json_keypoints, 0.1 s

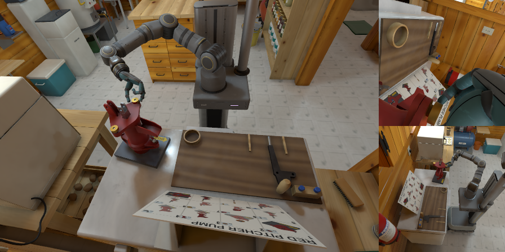R 352 -303 250, 86 9 -50, -10 99 -1, 23, tips 13 15 105, 12 64 105, 5 36 62. Base. Camera 853 20 722, -62 -14 -78, -12 99 -9
{"arm": {"points": [248.4, -313.4, 309.8, 354.0, -324.5, 250.0, 349.6, -281.8, 249.6], "thumb": [12.6, 14.5, 104.6], "index": [12.5, 63.7, 105.1], "middle": [5.5, 36.3, 62.4]}, "base": [0.0, 0.0, 0.000]}

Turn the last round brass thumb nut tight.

{"arm": {"points": [248.6, -317.2, 309.9, 354.5, -325.0, 250.0, 348.7, -282.0, 249.8], "thumb": [12.1, 13.8, 104.6], "index": [12.5, 63.5, 105.1], "middle": [5.5, 36.4, 62.5]}, "base": [-0.1, -0.2, 0.000]}
